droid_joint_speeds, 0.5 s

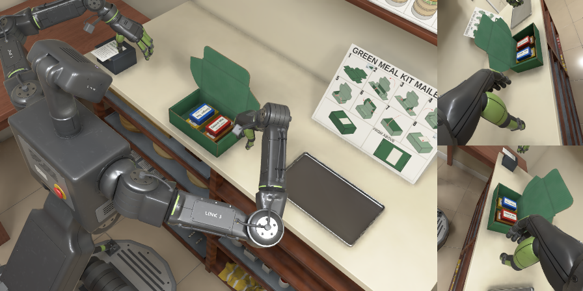R joints 66 57 -45 104 100 -84 -27, 450 -222 1013, -1 0 -100, 34 94 -1, 34, tips 15 22 124, 21 71 125, 4 71 125, -12 72 122, -28 74 109. L joints 98 73 -80 107 109 -69 -32, 453 287 1052, 13 6 -99, -46 89 -1, 85, tips 14 3 125, 21 -97 126, 4 -97 125, -13 -97 122, -27 -95 107. Torso joints 387. Base. Camera -323 -769 2084, 50 42 -76, 68 -73 5

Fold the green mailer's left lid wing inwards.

[0.11, -0.30, -0.16, -0.05, -0.21, -0.07, 0.17, 0.64, 0.000, 0.000, 0.000, 0.000, 0.000, 0.000, 0.000, 0.000, 0.000, 0.000, 0.000, 0.000, 0.000, 0.000, 0.000, -0.08, -0.45, 0.11, -0.40, 0.19, -0.12, -0.69, 0.00, 0.002, 0.015, -0.002, 0.000, -0.016, -0.001, 0.000, -0.014, 0.000, 0.000, -0.014, 0.000, -0.001, -0.011, -0.004, 0.000, 0.000, 0.000, 0.000]
